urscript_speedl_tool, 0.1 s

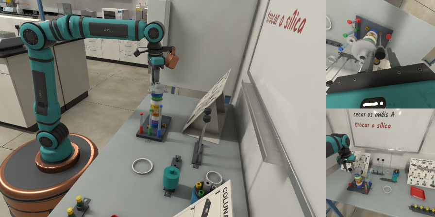R -14 340 892, 6 100 0, -32 1 95, 37. Camera 588, 3 49 87, 100 -7 0

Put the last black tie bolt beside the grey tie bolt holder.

speedl(in_tool([0.009, 0.008, -0.007, 0.23, -0.75, 1.32]), a=5)
rq_move(169)
